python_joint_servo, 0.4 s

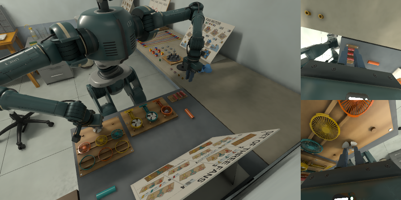R joints 91 82 -121 130 -86 67 -95, 239 -276 19, -27 26 -93, -68 -73 0, 20. L joints 110 68 -122 125 -91 75 130, 361 284 91, 0 -1 -100, 97 -25 0, 19. Torso joints 379. Base. Camera 730 -356 592, -54 48 -69, 67 74 -2
right.servo_j([1.591, 1.429, -2.110, 2.262, -1.499, 1.174, -1.652])
right.gripper.move(0.020)
left.servo_j([1.927, 1.185, -2.133, 2.173, -1.583, 1.302, 2.265])
left.gripper.move(0.019)
torso.move(0.379)
base.move(0.000, 0.000, 0.000)

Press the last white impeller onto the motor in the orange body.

right.servo_j([1.590, 1.429, -2.111, 2.263, -1.500, 1.173, -1.651])
right.gripper.move(0.000)
